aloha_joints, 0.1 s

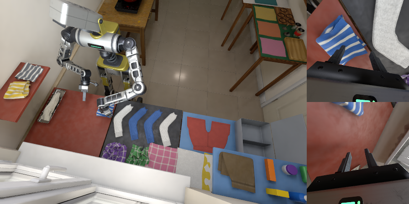R joints 14 35 -63 130 -17 -85 -51, 371 -111 887, 75 0 -67, 58 50 64, 41. L joints 68 30 -96 91 74 -73 -160, 418 100 831, -5 -5 -100, 69 72 -7, 74. Torso joints 474. Base. Camera 780 551 1980, -43 -9 -90, -24 97 2
[1.179, 0.520, -1.668, 1.591, 1.287, -1.273, -2.789, 0.67, 0.237, 0.612, -1.105, 2.268, -0.302, -1.486, -0.893, 0.37, 0.474, 0.000, 0.000, 0.000]

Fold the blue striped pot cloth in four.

[1.159, 0.514, -1.675, 1.572, 1.273, -1.254, -2.796, 0.67, 0.237, 0.612, -1.105, 2.268, -0.302, -1.486, -0.893, 0.37, 0.474, 0.000, 0.000, 0.000]
